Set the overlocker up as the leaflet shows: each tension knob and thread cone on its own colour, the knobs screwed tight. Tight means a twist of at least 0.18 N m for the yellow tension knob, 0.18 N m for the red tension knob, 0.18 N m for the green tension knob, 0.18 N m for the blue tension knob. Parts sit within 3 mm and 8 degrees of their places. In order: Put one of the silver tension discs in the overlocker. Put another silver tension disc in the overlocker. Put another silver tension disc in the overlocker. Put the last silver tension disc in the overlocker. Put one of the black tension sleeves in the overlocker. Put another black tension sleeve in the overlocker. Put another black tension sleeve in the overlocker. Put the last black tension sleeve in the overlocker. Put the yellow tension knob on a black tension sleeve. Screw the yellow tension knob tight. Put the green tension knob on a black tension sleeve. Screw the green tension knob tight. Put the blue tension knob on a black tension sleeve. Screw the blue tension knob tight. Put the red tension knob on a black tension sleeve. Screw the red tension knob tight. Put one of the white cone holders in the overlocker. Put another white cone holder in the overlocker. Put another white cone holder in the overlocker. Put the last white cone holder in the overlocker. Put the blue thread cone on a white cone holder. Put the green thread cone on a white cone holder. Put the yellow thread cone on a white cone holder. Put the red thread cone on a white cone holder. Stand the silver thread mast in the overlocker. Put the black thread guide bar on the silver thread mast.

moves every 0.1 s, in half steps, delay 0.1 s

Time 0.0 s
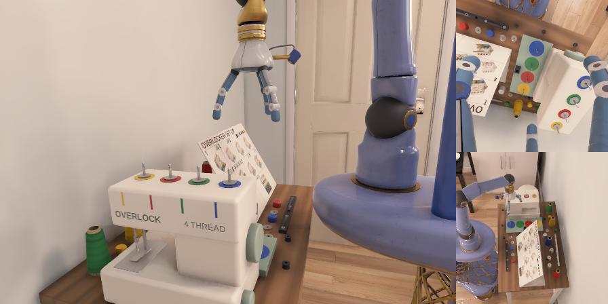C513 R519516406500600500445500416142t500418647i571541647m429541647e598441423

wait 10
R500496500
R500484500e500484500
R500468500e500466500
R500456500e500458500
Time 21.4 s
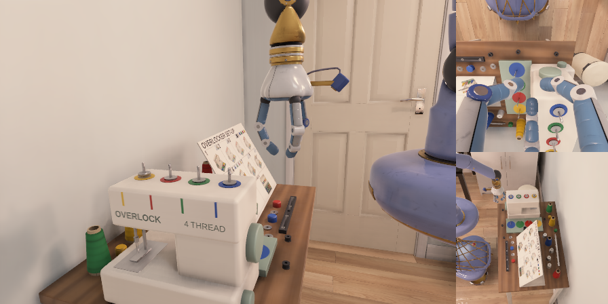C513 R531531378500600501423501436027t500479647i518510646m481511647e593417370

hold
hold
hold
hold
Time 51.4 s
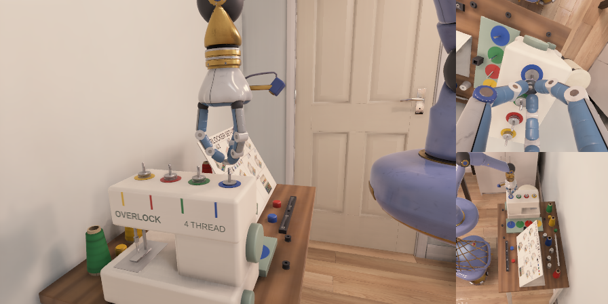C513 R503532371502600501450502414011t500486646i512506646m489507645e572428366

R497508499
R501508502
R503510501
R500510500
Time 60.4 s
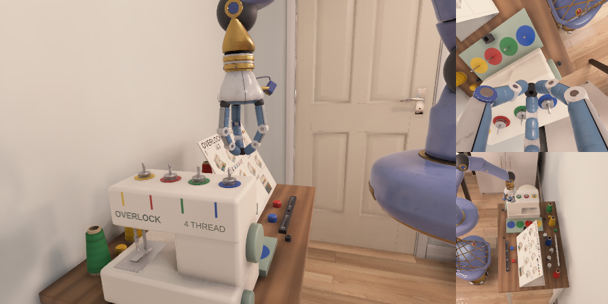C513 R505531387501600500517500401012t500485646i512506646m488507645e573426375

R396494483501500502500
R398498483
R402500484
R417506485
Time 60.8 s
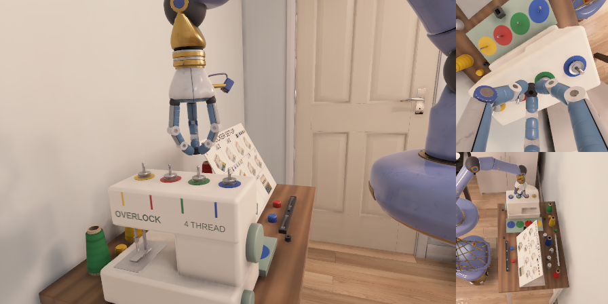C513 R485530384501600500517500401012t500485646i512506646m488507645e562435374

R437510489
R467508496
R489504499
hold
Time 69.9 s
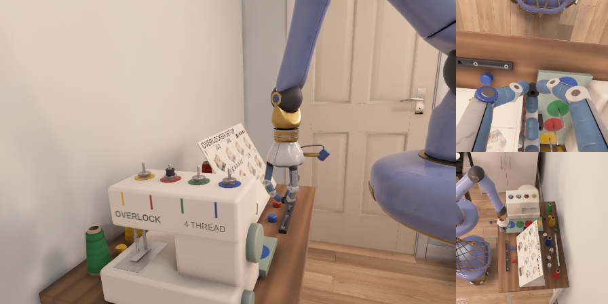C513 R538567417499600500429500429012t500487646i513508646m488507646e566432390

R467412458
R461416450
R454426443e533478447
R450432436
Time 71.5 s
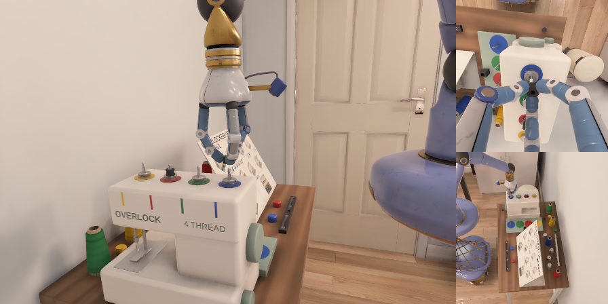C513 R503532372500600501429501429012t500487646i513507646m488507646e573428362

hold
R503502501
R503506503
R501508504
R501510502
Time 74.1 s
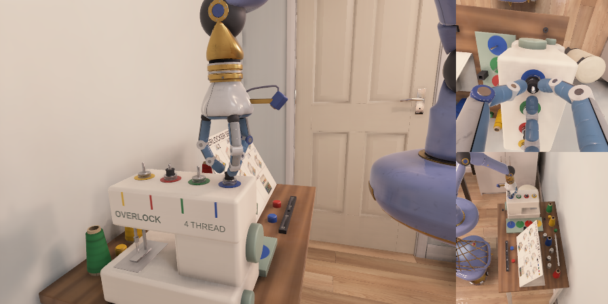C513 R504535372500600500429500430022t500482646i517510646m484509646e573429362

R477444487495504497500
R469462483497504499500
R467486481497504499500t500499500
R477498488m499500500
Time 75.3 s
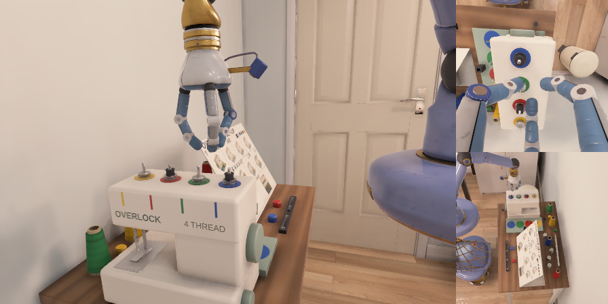C513 R494525370502600497426500432027t500478646i519510646m481511646e567430366

B529481499
B533478499
B537475500
B540473500
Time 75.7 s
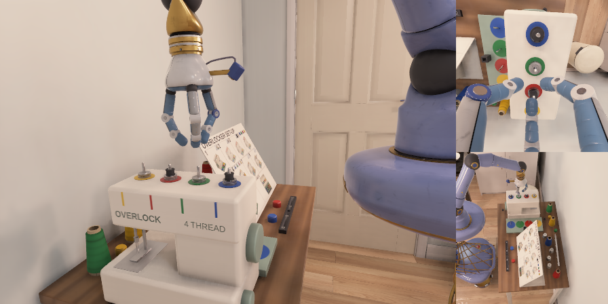C513 R485525384502600497426499432027t500478646i519510646m481511646e557430380

B542472499
B543471499
B543471500
B541473500
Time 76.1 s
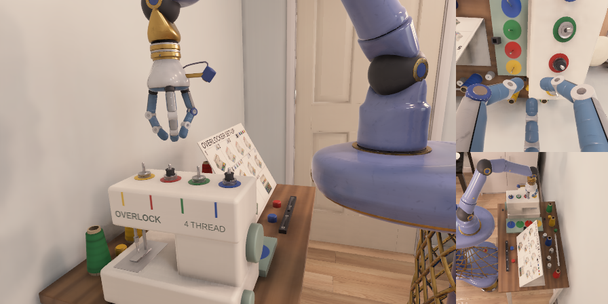C513 R472525402502600497426499433027t500478646i519510646m481511646e544430398

B538475499
B533478499
B529480500
B523484500
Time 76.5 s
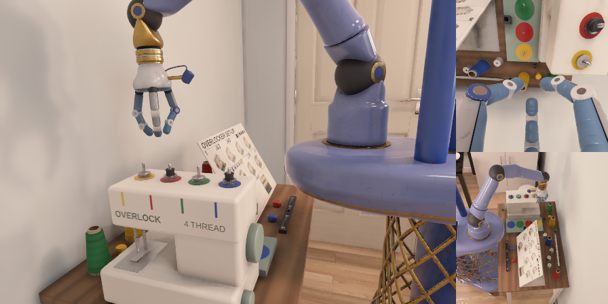C513 R461525418502600497426499433027t500478646i519510646m481511646e533430413

B517489500
B510494500
hold
hold
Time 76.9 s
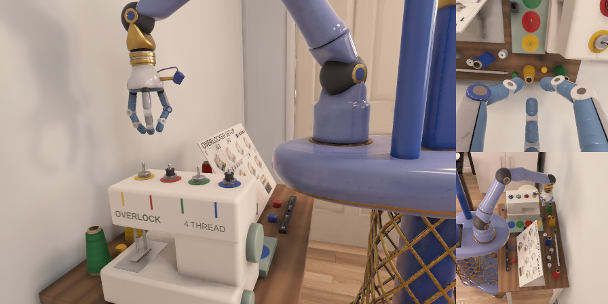C513 R456525424502600497426499433027t500478646i519510646m481511646e530430417

hold
hold
R490524495
R482552489
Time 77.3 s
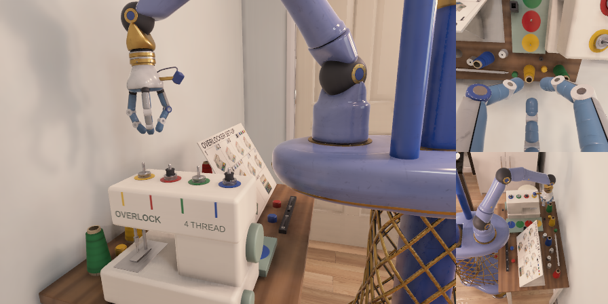C513 R456525424502600497426499433027t500478646i519510646m481511646e529431417

R474574485497502499500
R469586483
R470596485498502501500
R475600487498502501500
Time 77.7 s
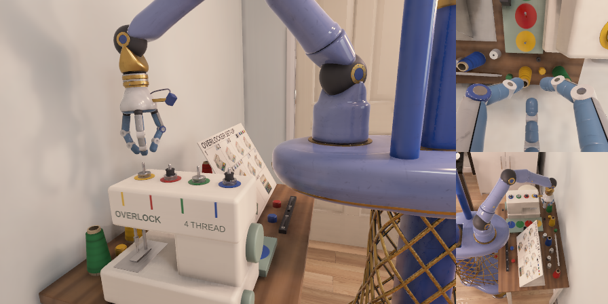C513 R450543420503600496425500433027t500478646i519510646m481511646e518442415

R482602489496502501500e455558492
R487604492496502501500
R490606495
R492604496498502501500
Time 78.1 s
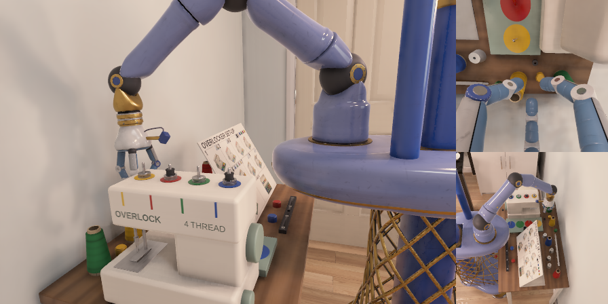C513 R447565418504600494424499435027t500478646i519510646m481511646e508456414

R495602497496504501500
R497596497
R498580501
R500560500
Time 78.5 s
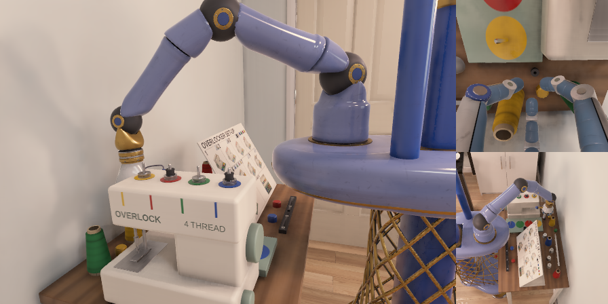C513 R446587417504600493423499436027t500478646i519510646m481511646e501469416

R500532500
hold
R500500500
hold
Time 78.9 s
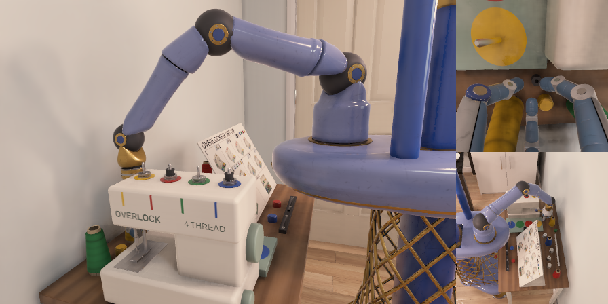C513 R445593417503600493423498436027t500478646i519510646m481511646e500472416

R499502498t500502500i498500500m502499500
R495508491t500502499i497499499m503498499
R491518486t500506498i493496497m508496497
R492528490t500501500i499500500m501500500e492532490
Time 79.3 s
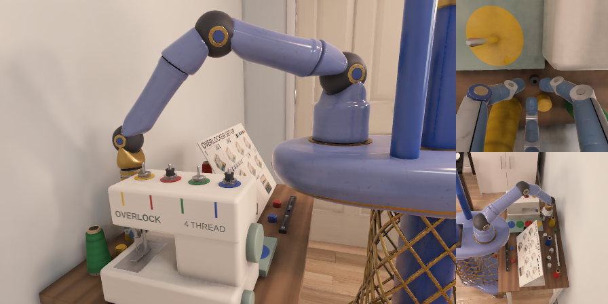C513 R444595416504600493423498436020t500481645i516509645m485509645e500475415

R496534495498502501500t500503499i496498498m504498498
R499530498t500498502i502501502m497502502
R500522500500500500500t500501500i499499500m502499500
R500512500t500505498i494496497m507496497
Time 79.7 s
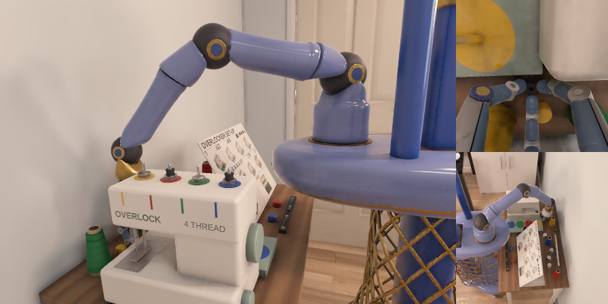C513 R444601415504600492423498437019t500482646i515509645m486508646e498480415

Rt500499500i502501501m498501501
Rt500497501
Rt500497502i504502502m495503502
Rt500497502i502501501m495503502
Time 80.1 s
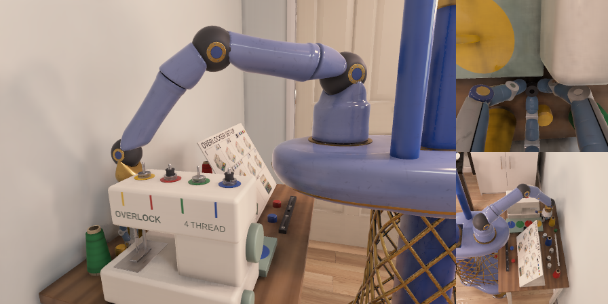C513 R444602415504600492423498437020t500482646i516509646m486508646e498481415

Rt500503501i496498500m502499501
Rt500504500
R502504499t500505500m504498500
Rt500506500i496498500m504497500
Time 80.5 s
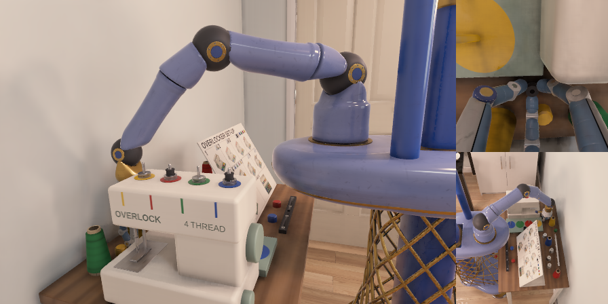C513 R444602415503600492423498437015t500485647i514508647m487508647e498481415

Rt500503498i496498498m503498498
Rt500506496i491494494m508495495
Rt500510494i486491491m513492492
Ri487492492
hold
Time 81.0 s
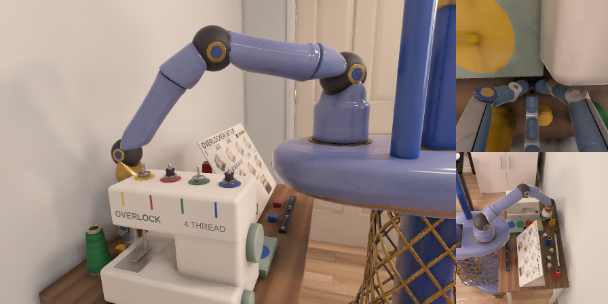C513 R444602415503600492423498437012t500486646i512507646m488507646e498481415

hold
Rm512494494
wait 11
R500496500
R500486500
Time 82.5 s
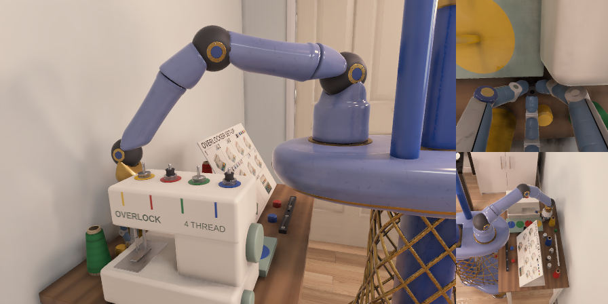C513 R444602415504600492423498437012t500486646i513507646m488507646e498481415

R500466500m513495493
R500446500
R500424500
R502410499
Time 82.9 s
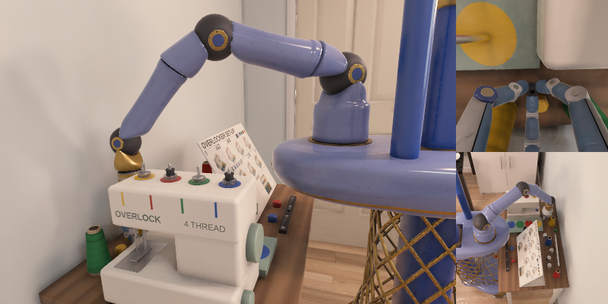C513 R444591415503600492423497437012t500486646i513507646m488507646e501472415

R502402499
R500398500e529438492
R502398499e531442492
R504398494e534444495
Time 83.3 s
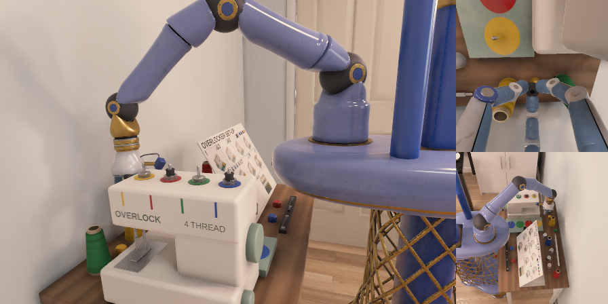C513 R444571415503600492423497437012t500486646i513507646m489507646e505461414

R507400489e536446494
R511400482
R518404471
R523410463
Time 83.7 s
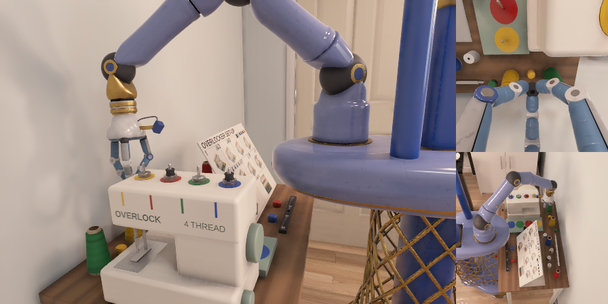C513 R447547410503600492423497436012t500486646i513507646m489507646e516445412

R530422450
R536434437
R540448430
R543464431
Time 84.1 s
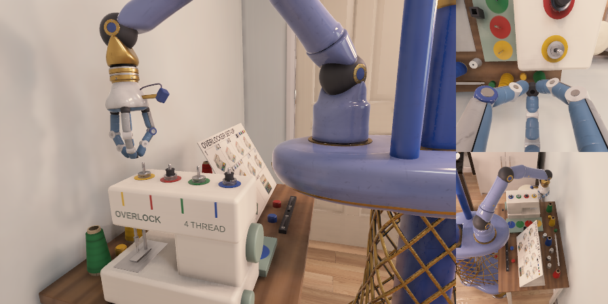C513 R454532398503600492423497436012t500486646i513507646m489507646e526436409

R534488443
R524508458
R511510477
hold
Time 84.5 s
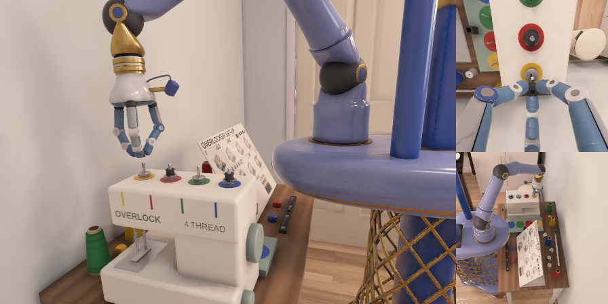C513 R460532388504600492423498436012t500486646i513507646m489507646e530434405

hold
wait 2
R502500499
R504502501503500501500
R504504501
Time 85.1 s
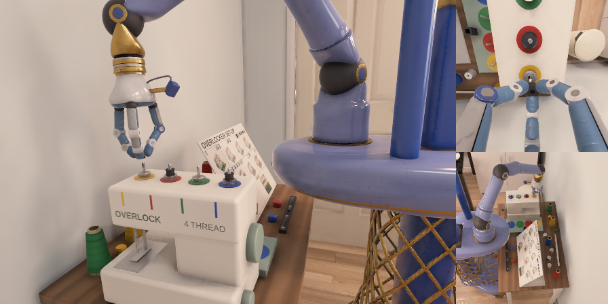C513 R460532388504600492423498436012t500486646i513507646m489507646e531434405

R502508499503500501500
R500510500
R500512500
R500512500e499504492
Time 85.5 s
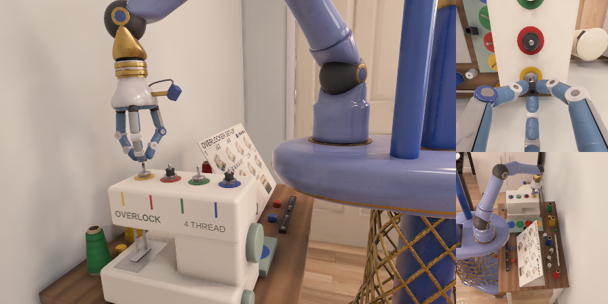C513 R460534388503600494423498436012t500486646i513507646m489507646e530435404

R500510500i486493493m512493494e499504492
R500510500e499504496
R501510502
R501510502
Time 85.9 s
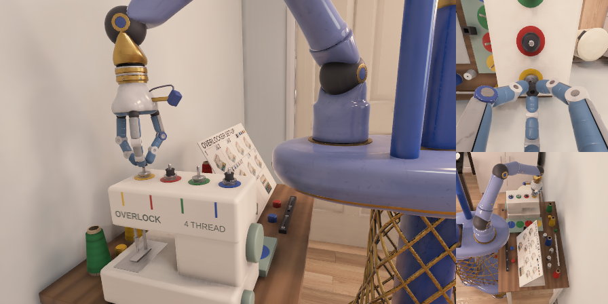C513 R460536388503600494423498436012t500486646i513507646m488507646e530436403

R500510500
R500512500
R500512500
R500510500
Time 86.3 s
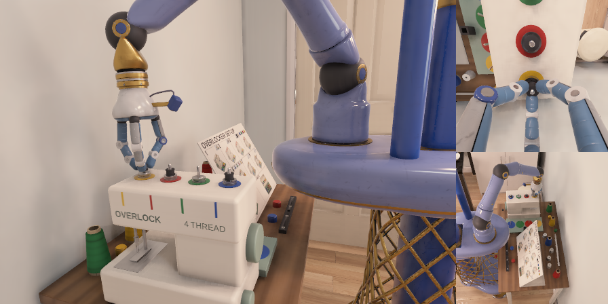C513 R460539388503600494423498436012t500486646i512507646m488507646e529437403

R502506499
hold
hold
R500502500
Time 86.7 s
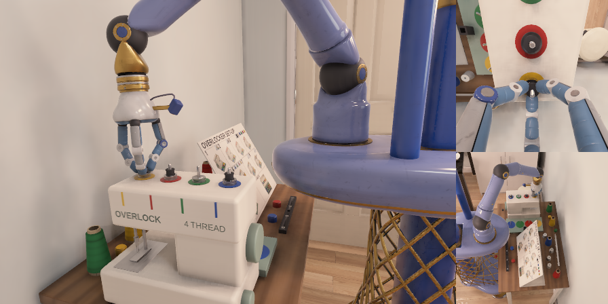C513 R460540388503600494423498436013t500486646i513508646m488507646e529437403

Rt500507497i490494494m510496495
Rt500502499i496498498m503499498
R500500500t500499500i500501500m499500500
R500498500t500499500i501501500m499500500
R500496500t500498500i501501500m499501500
R500492500t500498500i502501500m498501500
R502484499t500495500i504502500m495503500
R506466498501496502500
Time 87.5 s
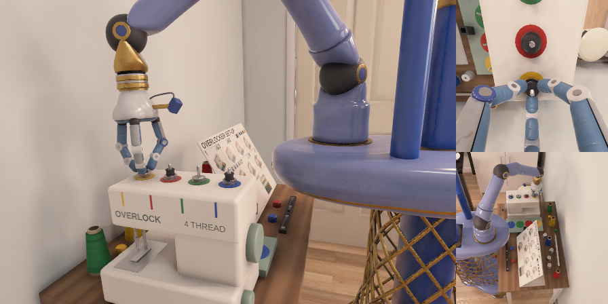C513 R460538388503600494423498436018t500483646i515509646m486508646e529436403

R515448493503492501500
R535438484504486501500t500498500
R554438472506480500500
R573452461506476500500
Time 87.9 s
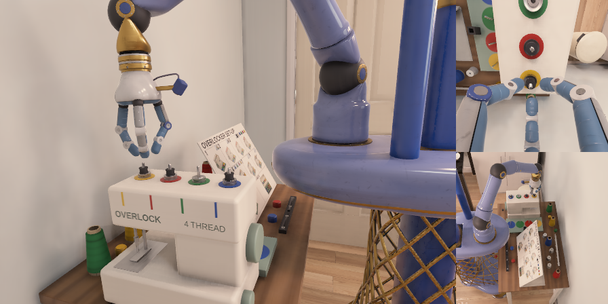C513 R466527385502600496428499430026t500479646i518511646m482511646e538429405

R584470455507474502500
R589486452507474502500
R591498451509474501500e558478496
R591506451509474501500e553484495
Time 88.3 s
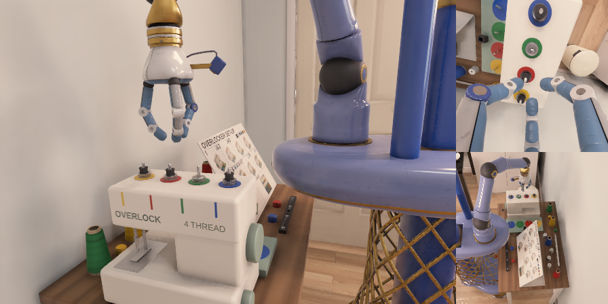C513 R484522376500600501443501418027t500478646i518511646m482511646e552422405

R593512450507474502500e546486499
R590520453507474502500
R587528452505474503500
R582542454505476503500
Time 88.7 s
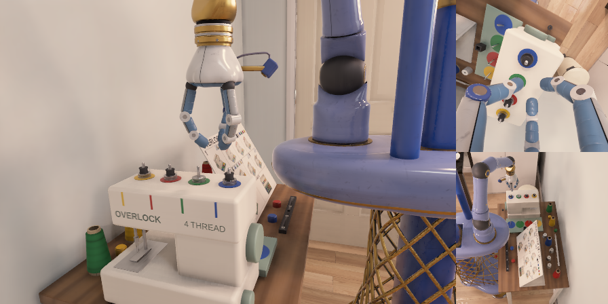C513 R504525365497600507461505408027t500478646i518511646m482511646e561420405

R575554460506476504500
R565568466506474504500
R553580470506474504500
R537590479504474505500
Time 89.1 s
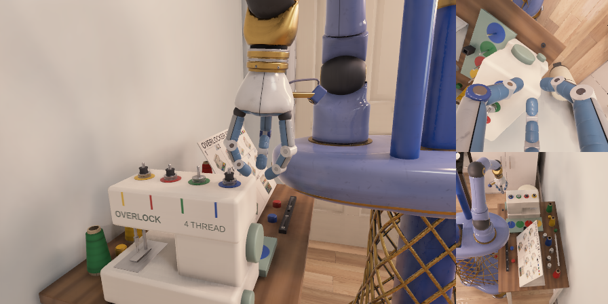C513 R518536358492599510476508403027t500478646i518511646m482511646e563422400

R525596487504474505500e500536437
R515600493502474506500e496546432
R507602496502474506500e493552433
R502602499502474506500e493558433
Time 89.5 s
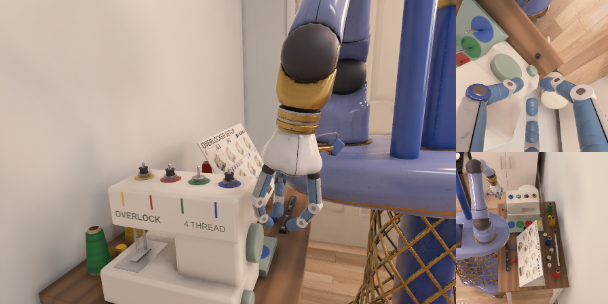C513 R524560354485598512498511401027t500478646i518511646m482511646e562433382

R500600500502474506500
R498598501501476508500
R498594501501478508500
R501576502500482506500
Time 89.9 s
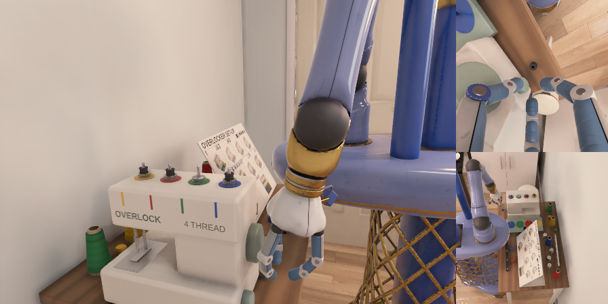C513 R524582354479597511516514402027t500478646i518511646m482511646e563448367

R501558502499486503500
R498532501
hold
R498498501501500502500
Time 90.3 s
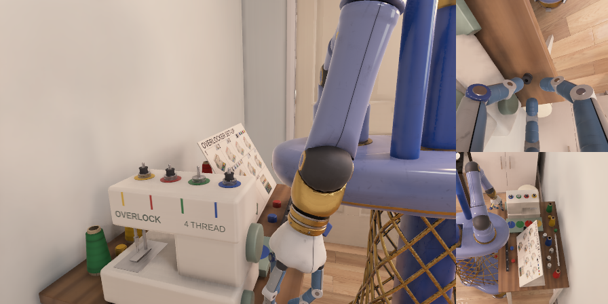C513 R525593354476597509524515404027t500478646i518511646m482511646e563455362

hold
hold
R489508504t500502500i499499500m501499500
R481518506t500503499i496498499m503498499
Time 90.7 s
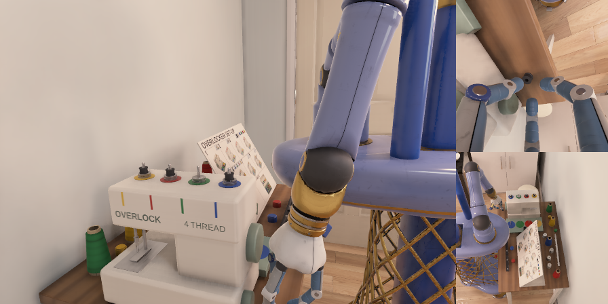C513 R524593354475597509523515404027t500478646i518511646m482511646e563456362

R481528506t500501500i499500500m501499500
R487532504t500502500i497498499m503498499
R491528503t500500501i501501501m499501501
R492522503
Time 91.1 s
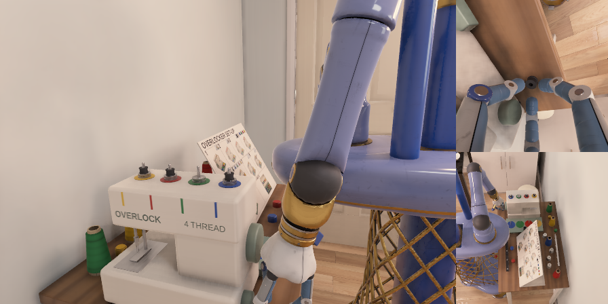C513 R520599355476597509523515404021t500481646i516509646m484509646e559462360

R497512503m499501501
hold
Ri502501501
R500502500i503501501
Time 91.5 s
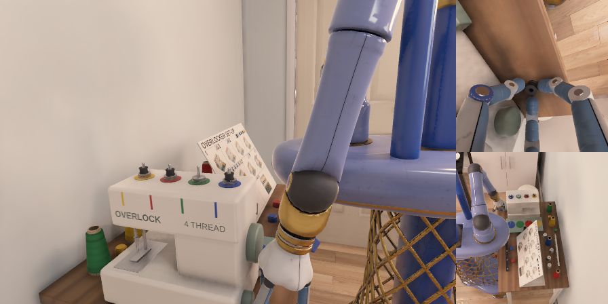C513 R520601356476597509523515404023t500480647i515509646m483510647e559463359

Rt500503500i500499501m503498500
Rt500506500i497498501m505497500
Rm505497500
Rt500506500i497498501m505497500
Rt500503498i499499499m503498498
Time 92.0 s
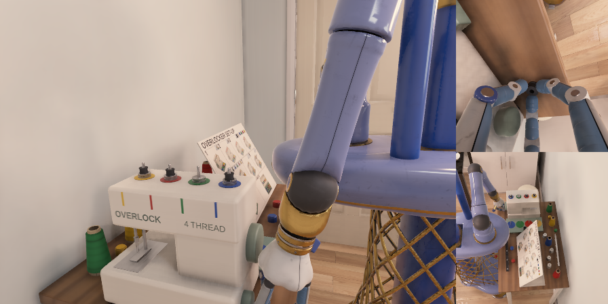C513 R520601356476597509523515404014t500485648i513507647m486508648e559463359

Rt500505497i495497497m508496496
Rt500507496i492495495m510495494
Rm509495495
Rt500506497i493496496
hold
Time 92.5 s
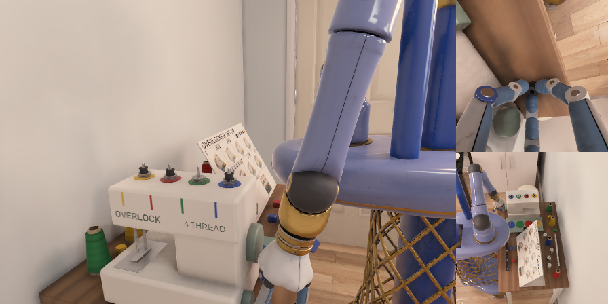C513 R520601356475597509523515404013t500486646i512507646m487507647e559463359

hold
R508500497
R515500495
R521498493
R521498493
